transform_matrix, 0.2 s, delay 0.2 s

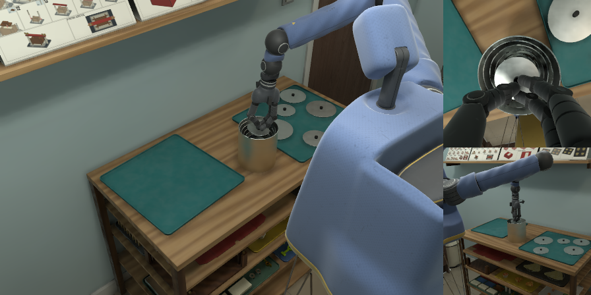R 656 -163 1036, 4 11 -99, -36 -93 -11, 0, tips 0 -6 175, 15 10 178, -15 4 176. Base. Camera -423 816 2081, 63 -46 -63, -59 -80 -1
matrix: 0.933 -0.358 0.043 0.656 -0.361 -0.927 0.106 -0.163 0.002 -0.114 -0.993 1.036; gripper: 0.000; thumb: 0.000 -0.006 0.175; index: 0.015 0.010 0.178; middle: -0.015 0.004 0.176
base: 0.000 0.000 0.000

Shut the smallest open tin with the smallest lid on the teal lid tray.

matrix: 0.932 -0.359 0.042 0.655 -0.362 -0.926 0.107 -0.162 0.001 -0.115 -0.993 0.994; thumb: 0.000 0.006 0.168; index: 0.015 -0.002 0.173; middle: -0.015 -0.005 0.172
base: 0.000 0.000 -0.001
